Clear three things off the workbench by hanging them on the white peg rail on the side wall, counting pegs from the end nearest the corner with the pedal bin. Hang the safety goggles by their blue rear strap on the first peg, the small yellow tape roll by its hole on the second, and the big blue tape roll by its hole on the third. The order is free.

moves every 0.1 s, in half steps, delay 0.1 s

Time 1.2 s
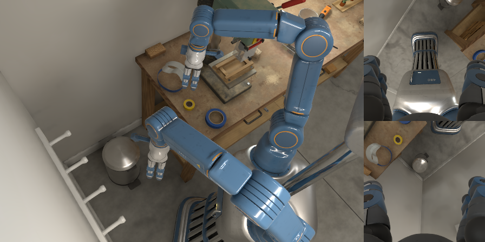C562 R531714418500600500486500401114t500428616i515570617m485570617e606649400 L505733343500600500515500599115t500572616i515429617m485429617e557656290

hold
R506510503500504500500t500505500i500494500m500494500 L506500485
R514528508500512500500t500511500i500488500m500488500 L513500465
R521546513500520500500t500511500 L521498443
R527560515500526500500t500510499i500490499m500490499 L527498425
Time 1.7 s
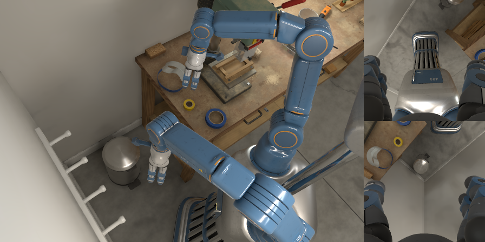C562 R533718419500600500479500402105t500435617i515563618m485563618e606649400 L507733338500600500515500599115t500572616i515429617m485429617e559655287

R531572519500530500500t500510499i500490499m500490499 L531498412
R535580522500532500500t500511500i500489500m500489500 L531498404
R536582523500534500500t500511500i500488500m500488500 L532500402
R536584523501534502500t500512500i500488500m500488500 L533500403
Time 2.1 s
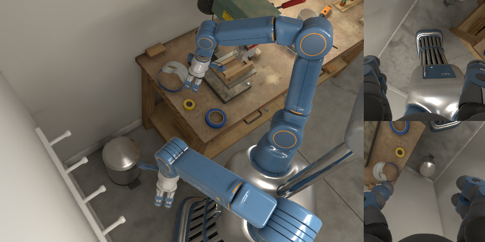C562 R540735423500600500457500409082t500446616i515551617m485551617e607650401 L513733318500600500515500599115t500572616i515429617m485429617e568650274

R536584523501534502500t500511500i500488500m500488500 L531500412
R536584523500534500500t500512500i500488500m500488500 L526498424
R534584524500536500500t500512500i500488500m500488500 L520498438
R535584526500536500500t500512500i500489500m500489500 L514500455
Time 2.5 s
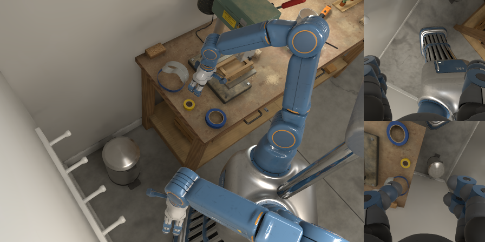C562 R548756429500600500432500426054t500461616i515537618m485537618e603652406 L520733298500600501515500599115t500572616i515429617m485429617e581648261

R534584524500534500500t500503499i500497499m500497499 L509500475
R536584523500534500500t500509497i500492498m500492498
R536582523500534500500t500502500i500498500m500498500
R534582524500534500500t500507498i500495499m500495499
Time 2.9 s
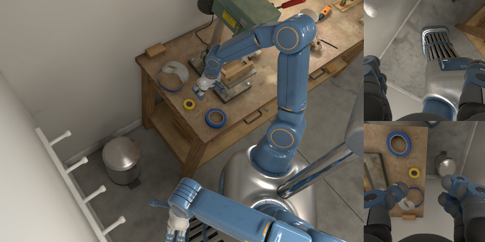C562 R555772434500600499417500444040t500468615i515531617m485531617e597656410 L521733295500600500514500599115t500572616i515429617m485429617e583648260

R536584523502534499500t500500501i500499501m500500501
R536584523503534501500t500503500i500497500m500497500
R536584523501534502500t500507498i500494498m500494498
R536582523500534500500t500501500i500499500m500499500
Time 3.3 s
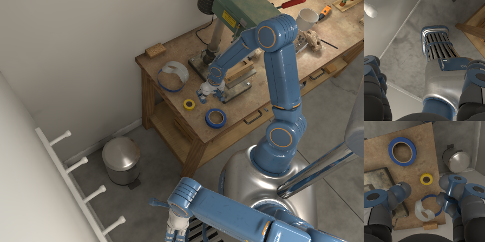C562 R564794440500600500404500470033t500472615i515527617m485528617e586668421 L521733295500600500515500599115t500572616i515429617m485429617e583648260

R533576523500532500500t500498501i500502501m500501501
R530568520500528500500
R522556515500524500500m500502501
R518542511501518502500i500501500
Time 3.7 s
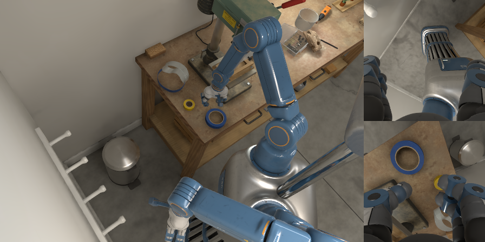C562 R570809444500600499400500492035t500470616i515529618m485528617e582679430 L521733295500600500515500599115t500572616i515429617m485429617e583648260

R511524508501512502500
R506508503
hold
hold
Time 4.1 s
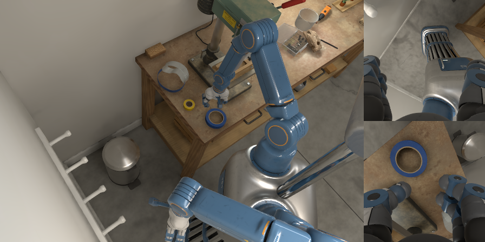C562 R572812445500600500400500498036t500470616i515529617m485529618e582682432 L521733295500600500515500599115t500572616i515429617m485429617e583648260

R499500498
R500504500 L500504500
R500516500e497516499 L500516500e500516500
R500530500e498530497 L502530499e502534499
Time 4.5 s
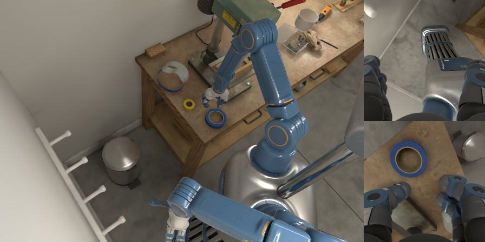C562 R572814445499600500400499497036t500470616i515529617m485529618e582684432 L521734295500600500515500599115t500572616i515429617m485429617e583649260

R500542500e499542498 L502542499e502544499
R500550500e497550504 L500550500e497544502
R500550500e497550504 L500550500e496542500
R500544500e498544501 L500544500e498540501
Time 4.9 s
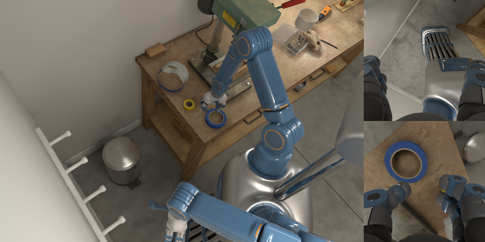C562 R572823445500600500400500497036t500470616i515529617m485529618e581692432 L521744295500600500515500599115t500572616i515429617m485429617e582656260

R502540499e500540500 L500540500e500540500
R502540499e500540500 L502540499e500540500
R500538500e500540500 L502538499e502540499
R500538500e502538499 L500536500e502540499
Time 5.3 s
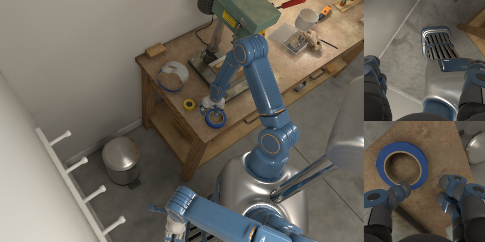C562 R572832445500600500400500497036t500470616i515529617m485529618e581701432 L521753295500600500515500599115t500572616i515429617m485429617e582665260

R500536500e501538497 L500536500e502540499
R502528499e504530495 L500530500e503540498
R502516499e504518495 L502516499e505528497
R500504500e501506497
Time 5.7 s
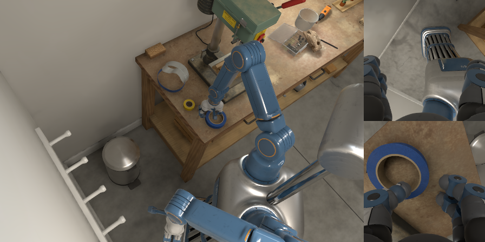C562 R572840445500600500400500497036t500470616i515529617m485529618e582710431 L521760295500600500514500599115t500572616i515429617m485429617e583675260

hold
hold
hold
R501504502
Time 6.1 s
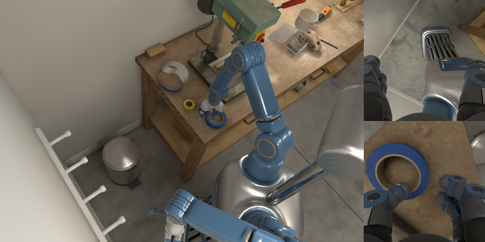C562 R572840445500600500400500497036t500470616i515529617m485529618e582710431 L521760295500600500515500599115t500572616i515429617m485429617e583675260

R501516506
R504530511501500497500
R503538510
R499540503
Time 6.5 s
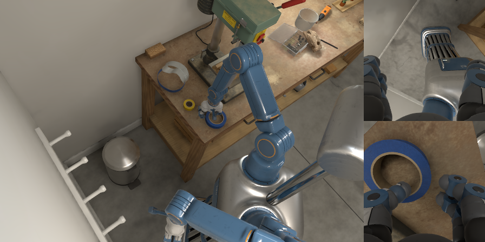C562 R572844447501600500400501497036t500470616i515529617m485529618e580713433 L521760295500600500515500599115t500572616i515429617m485429617e583675260

R500536500 L500500500
R502526499
R502514499
hold
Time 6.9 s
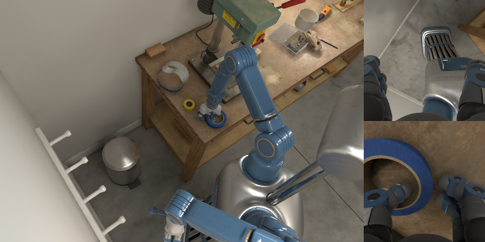C562 R572851447501600500400501497036t500470616i515529617m485529618e578721436 L521760295500600500515500599115t500572616i515429617m485429617e583675260

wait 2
Rt500505500i500495500m500495500
hold
Rt500505500m500494500
Rt500505500i500495500m500494500
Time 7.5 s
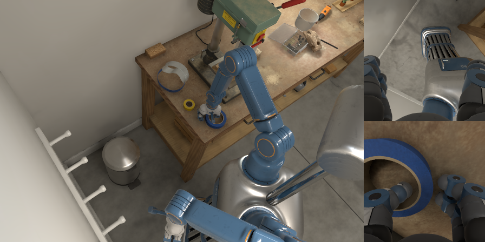C562 R572851447501600500400501497031t500473616i515527617m485526618e578721436 L521760295500600500515500599115t500572616i515429617m485429617e583675260

Rt500505500i500495500m500494500
Rt500505500i500495500m500494500
Rt500505500i500495500m500494500
Rt500505500i500495500m500494500
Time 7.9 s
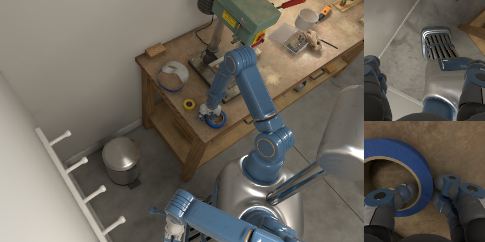C562 R572851447501600500400501497019t500478616i515521618m485520618e578721436 L521760295500600500515500599115t500572616i515429617m485429617e583675260

Rt500505500i500495500m500494500
Rt500505500i500494500m500492502
Rt500501500i500499500m500492502
Rt500504498i500497498m500492499
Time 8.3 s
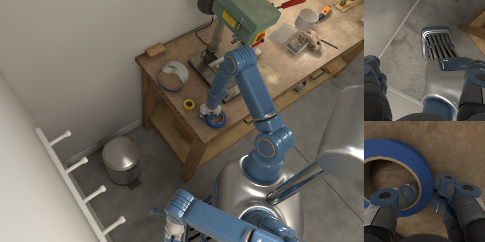C562 R572851447501600500400501497011t500482617i515517618m485515620e578720436 L521760295500600500515500599115t500572616i515429617m485429617e583675260

Rt500510494i500492495m500491492
Rt500516490i500488493m501487488
R500490500t500513492i499491495m501490489
R501472502i499491495m501488489
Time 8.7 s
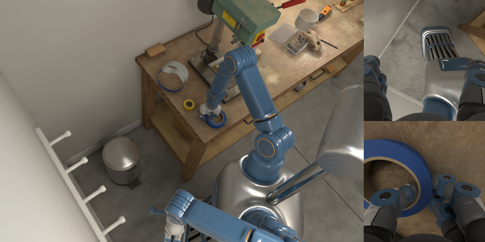C562 R572851447501600500400501497008t500484615i516516617m484514620e578720435 L521760295500600500515500599115t500572616i515429617m485429617e583675260

R500450500
R501432497m502486491
R493416492497500502500i498491495
R485408486492504502500t500513492i498489494m502484490
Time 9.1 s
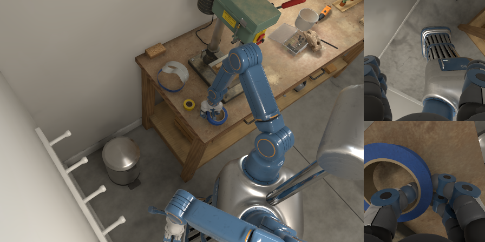C562 R572839446500600500400500497008t500484615i516516617m484515618e583707430 L521760295500600500515500599115t500572616i515429617m485429617e583675260

R472408474488508502500t500514491i498488494m502483489
R459418459481512504500
R446432448475516505500
R437446441473518506500
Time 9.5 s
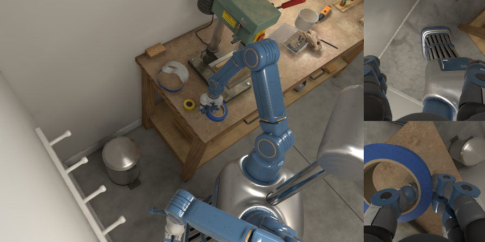C562 R565820439497599489400498505007t500485615i516515617m484515618e591695423 L521760295500600500515500599115t500572616i515429617m485429617e583675260

R434458436472520507500
R433462434469520506500
R433464434467520507500e504506507
R432466435468520509500i497489493m503483488
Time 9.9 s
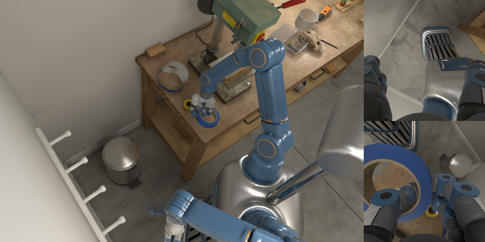C562 R550810426490594469402496520007t500485615i516515617m484515618e592694422 L521760295500600500515500599115t500572616i515429617m485429617e583675260

R433466434470520508500
R433464434470520508500
R433464434470520508500
R433466434470520508500
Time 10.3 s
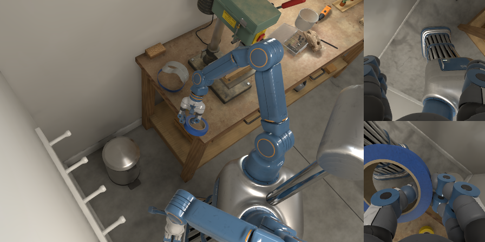C562 R537804413480586453406496533007t500485615i516515617m484515618e591695423 L521760295500600500515500599115t500572616i515429617m485429617e583675260

R433466434468518509500
R434466436467520507500
R432464437469520506500
R433464434470520508500
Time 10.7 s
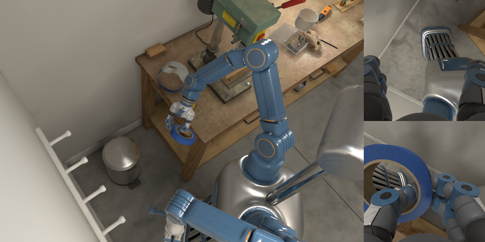C562 R521795397466570437413502549007t500485615i516515617m484515618e587698424 L521760295500600500515500599115t500572616i515429617m485429617e583675260

R433466434470520508500i496489494m504482488
R435466433470520508500
R433464434470520508500
R433466434470520508500
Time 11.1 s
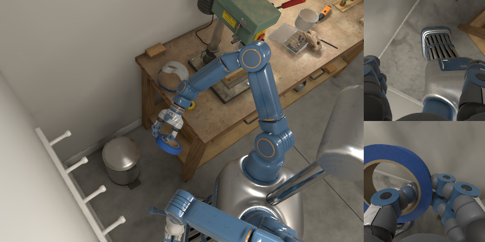C562 R506787382453552429420510560007t500485615i516515617m484515618e583703427 L521760295500600500515500599115t500572616i515429617m485429617e583675260

R433466434470520508500
R436466435470522508500
R436466435470522508500
R435466433469520506500
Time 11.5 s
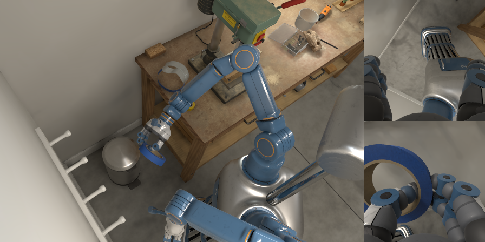C562 R493781369441535427428519567007t500485615i516515617m484515618e579710430 L521760295500600500515500599115t500572616i515429617m485429617e583675260

R433466434469520506500
R433466434470520508500e444554490
R437470437473520508500e438534471
R444472442476518507500t500513492i495490494m504481487
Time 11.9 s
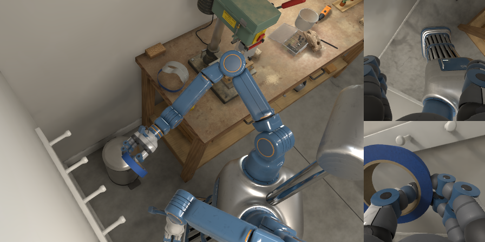C562 R478773355429515431437532571007t500485615i516515617m484515618e569724432 L521760295500600500515500599115t500572616i515429617m485429617e583675260

R455478452480514505500
R466482464484512504500
R478490478489508501500
R491494491
